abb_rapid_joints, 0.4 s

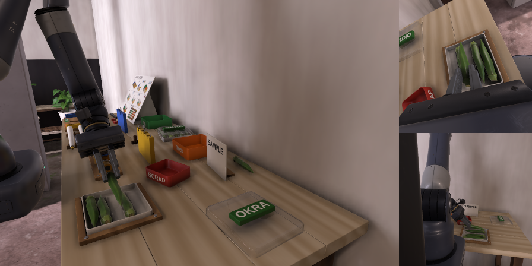R joints -11 39 127 -70 47 -11, 329 -103 73, 6 -69 -72, -99 1 -10, 18. Torso joints 511. Base. Camera 264 -682 329, 46 85 -27, 88 -48 -2
MoveAbsJ [-11.1,39.0,126.8,-70.3,46.7,-11.3], vmax, fine, tool0;
g_MoveTo 17.5;
Set_torso [511.4];
Set_base [0.0,0.0,0.0];

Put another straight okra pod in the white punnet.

MoveAbsJ [-11.5,39.1,127.3,-70.3,46.4,-10.6], vmax, fine, tool0;
g_MoveTo 15.2;
